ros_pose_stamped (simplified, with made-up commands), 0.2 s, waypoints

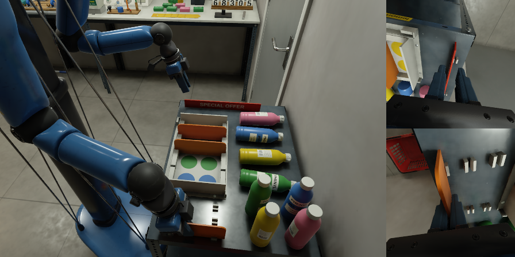R 389 -305 901, 34 0 -94, 0 100 0, 8. L 312 225 970, 34 0 -94, 0 100 0, 22. Base. Camera 442 -555 1517, -9 71 -70, 99 12 -2
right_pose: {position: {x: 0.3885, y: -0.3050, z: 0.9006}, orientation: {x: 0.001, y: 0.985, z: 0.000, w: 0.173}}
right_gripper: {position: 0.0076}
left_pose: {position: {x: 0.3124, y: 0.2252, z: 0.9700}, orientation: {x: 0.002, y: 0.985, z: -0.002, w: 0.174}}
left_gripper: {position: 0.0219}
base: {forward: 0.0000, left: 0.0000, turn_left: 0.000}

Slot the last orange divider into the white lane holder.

right_pose: {position: {x: 0.3886, y: -0.3040, z: 0.9229}, orientation: {x: 0.001, y: 0.985, z: 0.000, w: 0.173}}
right_gripper: {position: 0.0000}
left_pose: {position: {x: 0.3123, y: 0.2253, z: 0.9701}, orientation: {x: 0.002, y: 0.985, z: -0.002, w: 0.174}}
base: {forward: 0.0001, left: 0.0000, turn_left: 0.000}
